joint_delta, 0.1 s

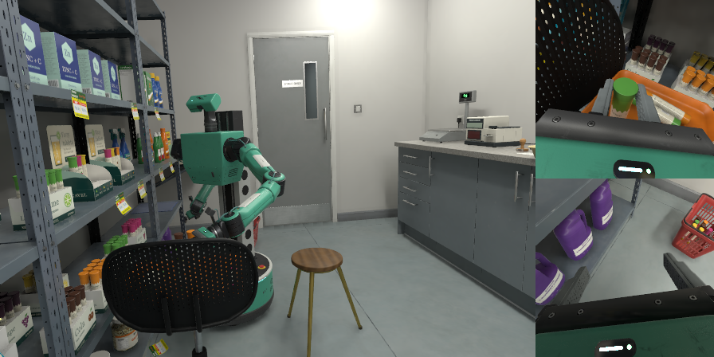R joints -66 7 -13 128 135 107 121, -68 -345 533, -43 -70 -56, -90 32 29, 110. L joints 56 55 -61 53 -26 31 -87, 817 533 756, 86 -43 -26, -44 -90 1, 33. Torso joints 460. Base. Camera 1530 1391 1170, -81 -56 -17, -56 83 -5

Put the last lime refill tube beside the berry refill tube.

L505504496507497497508495 B500500500
